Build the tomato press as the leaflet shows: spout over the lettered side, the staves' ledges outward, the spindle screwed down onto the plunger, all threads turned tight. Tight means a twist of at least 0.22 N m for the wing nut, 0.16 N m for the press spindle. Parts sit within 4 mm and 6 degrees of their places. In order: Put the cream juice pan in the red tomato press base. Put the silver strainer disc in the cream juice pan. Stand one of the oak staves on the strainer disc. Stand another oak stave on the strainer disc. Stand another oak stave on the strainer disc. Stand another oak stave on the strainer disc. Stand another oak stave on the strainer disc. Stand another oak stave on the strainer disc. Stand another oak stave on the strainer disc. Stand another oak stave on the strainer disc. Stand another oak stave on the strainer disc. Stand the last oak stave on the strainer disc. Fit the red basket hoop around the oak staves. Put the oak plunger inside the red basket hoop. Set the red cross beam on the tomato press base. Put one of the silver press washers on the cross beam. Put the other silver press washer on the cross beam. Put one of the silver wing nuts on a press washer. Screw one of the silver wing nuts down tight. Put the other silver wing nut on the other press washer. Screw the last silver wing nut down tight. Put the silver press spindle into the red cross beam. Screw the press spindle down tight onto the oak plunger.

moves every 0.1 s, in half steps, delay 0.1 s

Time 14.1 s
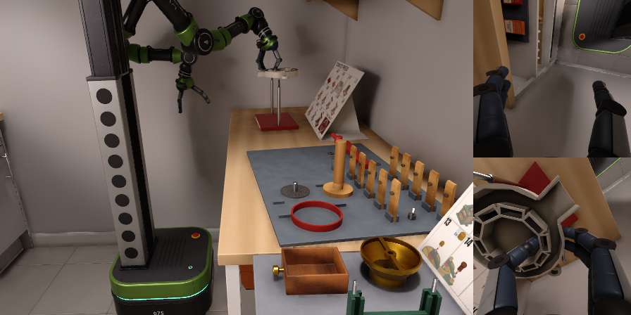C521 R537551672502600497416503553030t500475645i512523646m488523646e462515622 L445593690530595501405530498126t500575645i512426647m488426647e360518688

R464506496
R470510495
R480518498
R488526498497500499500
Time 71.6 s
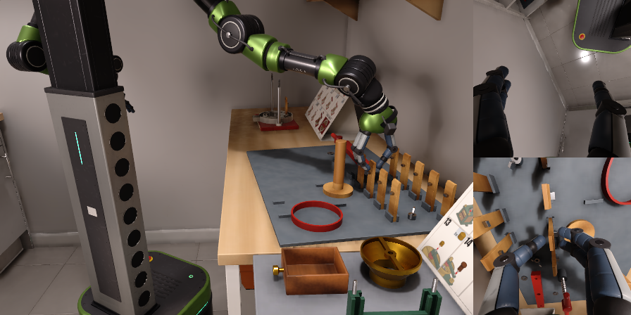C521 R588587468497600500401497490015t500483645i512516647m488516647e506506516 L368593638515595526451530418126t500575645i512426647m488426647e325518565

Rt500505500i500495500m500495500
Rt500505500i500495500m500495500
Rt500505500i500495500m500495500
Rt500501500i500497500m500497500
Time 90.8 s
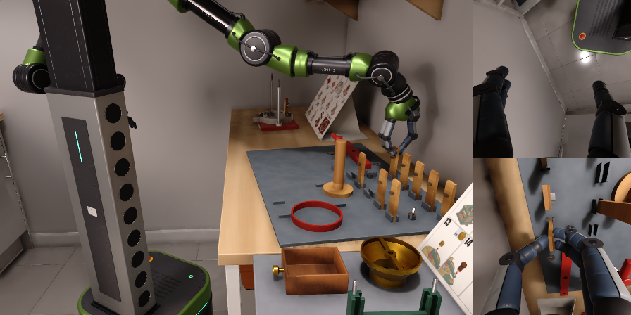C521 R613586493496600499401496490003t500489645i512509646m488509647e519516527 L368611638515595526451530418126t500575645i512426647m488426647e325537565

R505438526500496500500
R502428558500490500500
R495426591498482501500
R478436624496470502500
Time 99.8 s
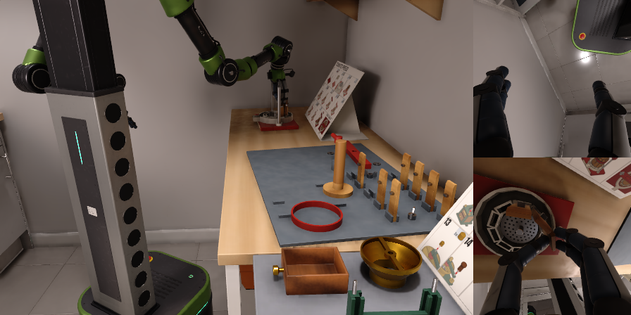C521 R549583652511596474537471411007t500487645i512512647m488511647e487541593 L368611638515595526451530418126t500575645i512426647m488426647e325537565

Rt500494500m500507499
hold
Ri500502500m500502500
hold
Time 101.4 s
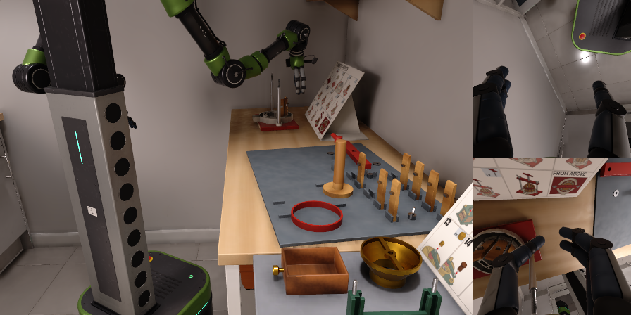C521 R567567624507596474498474404022t500480645i512519646m488519646e493541584 L368611638515595526451530418126t500575645i512426647m488426647e325537565

R560494343502552490500
R560496343502550488500
R559496341500550489500
R559496341500548489500
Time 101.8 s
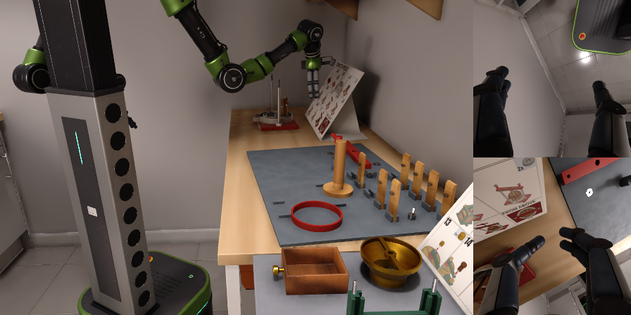C521 R579567594504596474464477410022t500480645i512519646m488519646e494543571 L368611638515595526451530418126t500575645i512426647m488426647e325537565

R558496339500548489500
R558498339499548487500
R556500340499548487500
R556500340499548487500
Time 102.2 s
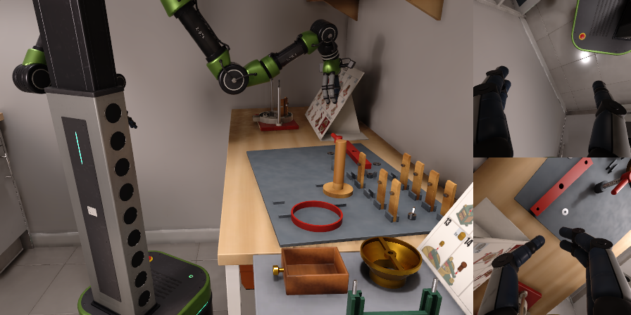C521 R589567566502596473438480424022t500480645i512519646m488519646e498542562 L368611638515595526451530418126t500575645i512426647m488426647e325537565

R556500340499546487500
R556500340499546487500
R555502341497546488500
R555502341496546486500
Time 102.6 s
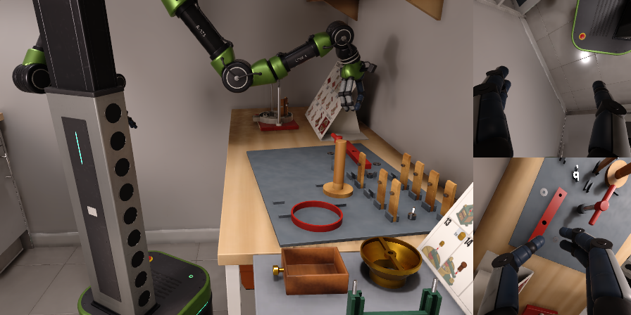C521 R600567538500596473418485445022t500480645i512519646m488519646e504538552 L368611638515595526451530418126t500575645i512426647m488426647e325537565

R553504341496544486500
R552504339496544486500
R551506338496542486500
R549510338496542486500
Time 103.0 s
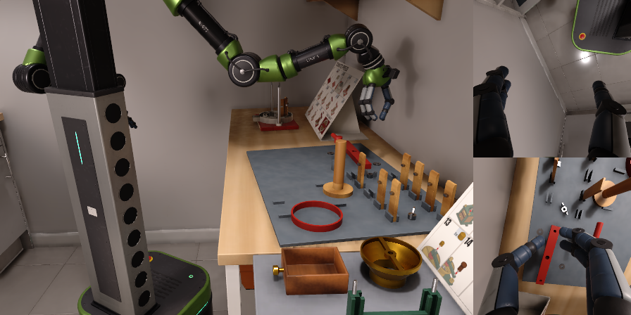C521 R609569510500596472406490469022t500480645i512519646m488519646e511531542 L368611638515595526451530418126t500575645i512426647m488426647e325537565

R539518345495538487500
R526528355495532489500
R509534381496522491500
R497536415497512493500
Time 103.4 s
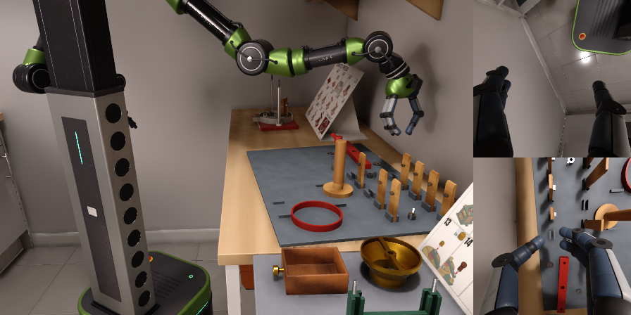C521 R614573484499595470401495489022t500480645i512519646m488519646e517521531 L368611638515595526451530418126t500575645i512426647m488426647e325537565

R491528452498506496500
R493516477
hold
hold
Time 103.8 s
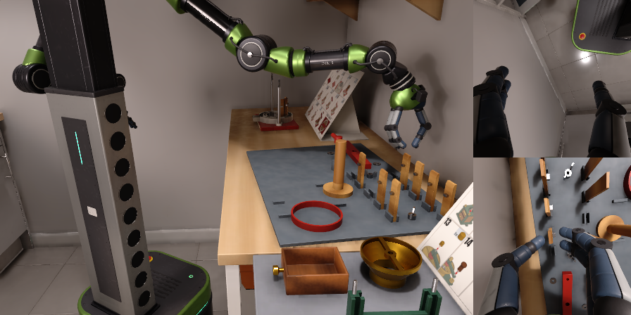C521 R613577478500595470400497491022t500480645i512519646m488519646e517520528 L368611638515595526451530418126t500575645i512426647m488426647e325537565

hold
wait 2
R497498503
hold
hold
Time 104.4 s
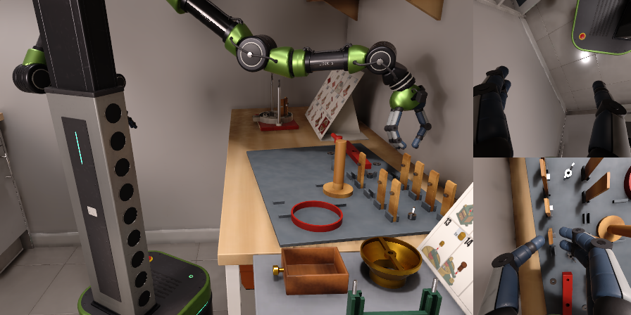C521 R613577478500595469400497491022t500480645i512519646m488519646e517520528 L368611638515595526451530418126t500575645i512426647m488426647e325537565

hold
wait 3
R499506503
R502514504
R502528504497500499500
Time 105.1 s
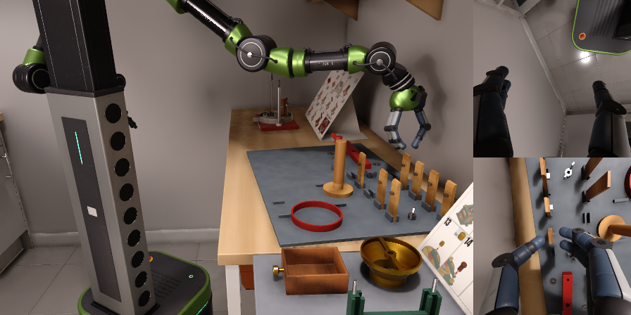C521 R614578478500595470400497491022t500480645i512519646m488519646e517520528 L368611638515595526451530418126t500575645i512426647m488426647e325537565

R503536503
R502542504
R499538503
R497528503
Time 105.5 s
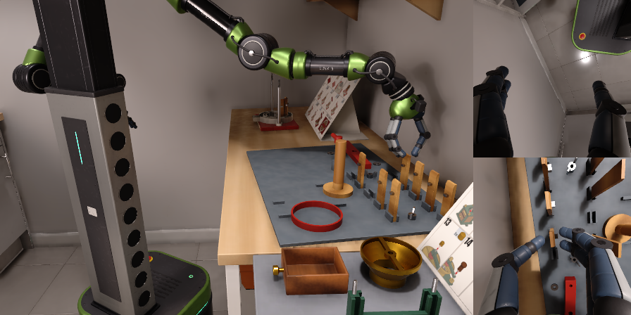C521 R614585478500595468400497491022t500480645i512519646m488519646e518518528 L368611638515595526451530418126t500575645i512426647m488426647e325537565

R496518502
hold
R498502501
hold
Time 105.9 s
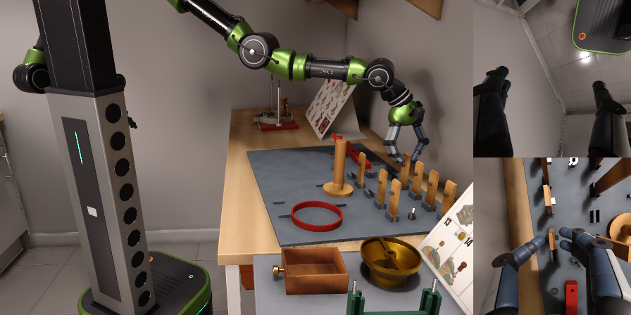C521 R614588479500595468400497491022t500480645i512519646m488519646e518518528 L368611638515595526451530418126t500575645i512426647m488426647e325537565

hold
hold
Rt500504500i500496500m500495500
hold
Ri500496500
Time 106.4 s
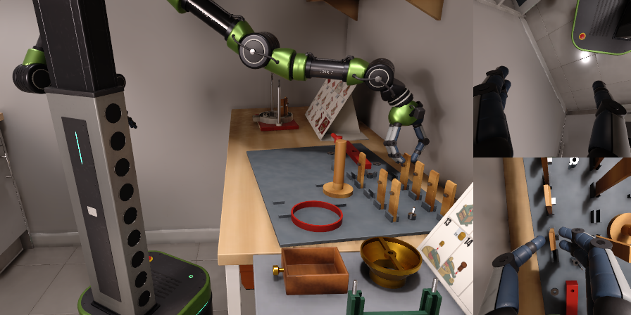C521 R614588479500595468400497491017t500483645i512517646m488516647e519518528 L368611638515595526451530418126t500575645i512426647m488426647e325537565

Rt500504500i500496500m500495500
Rt500504500i500496500m500495500
Ri500496500m500495500
Rt500504500i500495500m500495500
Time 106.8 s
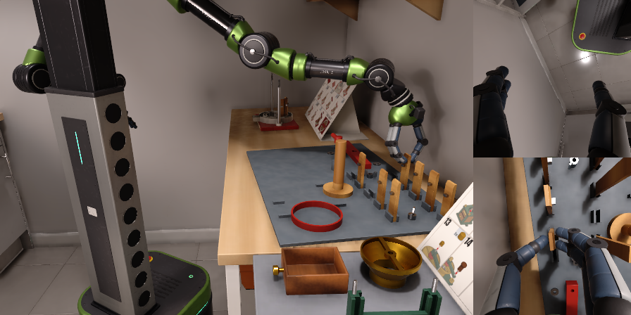C521 R614588479500595468400497491009t500486645i512513646m488511647e519518528 L368611638515595526451530418126t500575645i512426647m488426647e325537565

Rt500504500m500495500
Rt500499500i500495500m500500499
Rt500502499i500499499m500498499
Rt500506497i500496498m500495497
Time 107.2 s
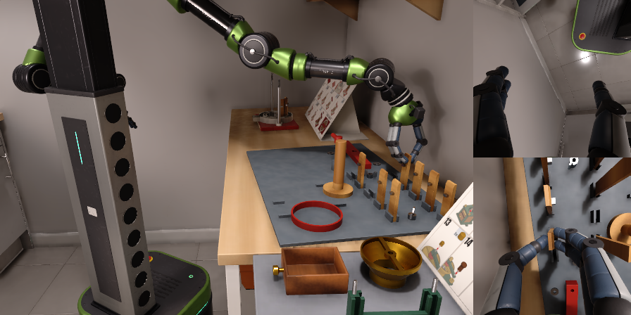C521 R614588479500595468400497491006t500487646i512509647m488510647e519518528 L368611638515595526451530418126t500575645i512426647m488426647e325537565

Rt500511496i500495497m500492497
R498492501t500511496i500493497m500491497
R498484501
R496470502t500509496
